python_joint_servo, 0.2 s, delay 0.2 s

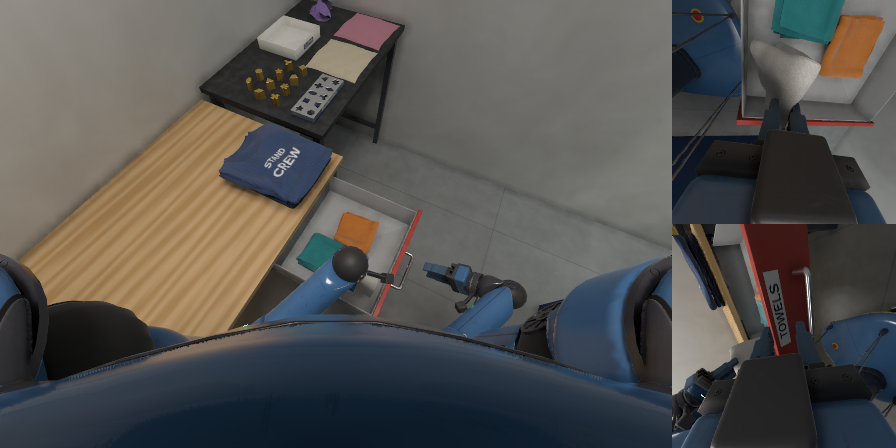R joints 57 -8 89 52 -103 -24, 343 -304 789, 46 70 -55, -26 -49 -83, 34. L joints -53 -6 118 -5 -101 115, 308 -52 868, 19 -10 -98, 87 -44 21, 16. Torso joints 702. Base. Head 0 63. Camera 93 0 1608, 46 0 -89, 0 -100 0
right.servo_j([0.989, -0.144, 1.547, 0.907, -1.805, -0.427])
right.gripper.move(0.034)
left.servo_j([-0.923, -0.102, 2.057, -0.092, -1.763, 2.001])
left.gripper.move(0.016)
torso.move(0.702)
base.move(0.000, 0.000, 0.000)
head.move(0.001, 1.098)

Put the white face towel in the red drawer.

right.servo_j([0.991, -0.152, 1.587, 0.912, -1.826, -0.403])
left.servo_j([-0.922, -0.094, 2.081, -0.092, -1.795, 1.998])
left.gripper.move(0.010)
torso.move(0.661)
